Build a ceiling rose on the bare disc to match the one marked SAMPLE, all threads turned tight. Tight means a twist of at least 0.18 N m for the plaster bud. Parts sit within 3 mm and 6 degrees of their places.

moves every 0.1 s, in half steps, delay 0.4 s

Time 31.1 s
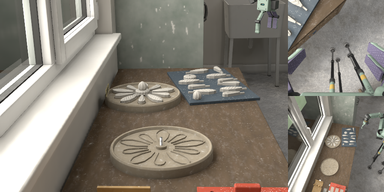C518 R625591754498600505565497576120e699559797

hold
B500501500
B501504500
B501508500
B502513500
B502517500
B503521500
B503524500
B504527500
B505531500
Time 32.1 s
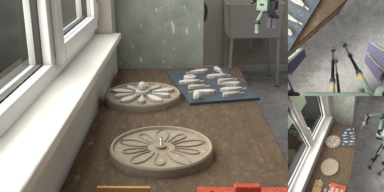C518 R624591751498600505565497576120e697559794

B505535500
B505537500
B505539501
B506541501
B506543500
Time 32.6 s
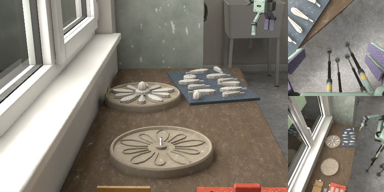C518 R618591740498600505565498576120e691559782

B507543500
B507544500
B507545500
B506546500
B506545500
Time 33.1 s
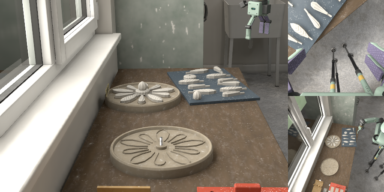C518 R608591720498600505565497576120e681559763

B506545500
B506545500
B506543501
B506541501
B506539500
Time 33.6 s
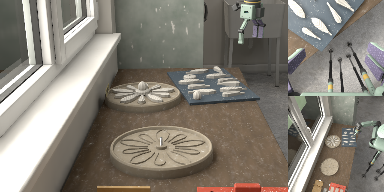C518 R597591699498600505565497576120e670559742

B505536500
B505534500
B505531500
B504528500
B503525500
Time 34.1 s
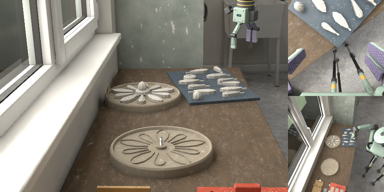C518 R587591679498600505565497576120e660559722

B503520500
B503516500
B502512500
B501509500
hold
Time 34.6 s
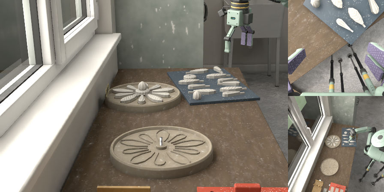C518 R579591665498600505565497576120e653559708

hold
hold
hold
R500502502500494502500
R498510516499476508500
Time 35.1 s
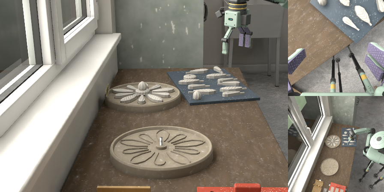C518 R577591659498600505565497576120e650559702

R499526535498454514460e541548517
R498564557499434524460e585574517
R500596571503422534460e622598509
R504614570507422535460e616630504
R506608558510432531460
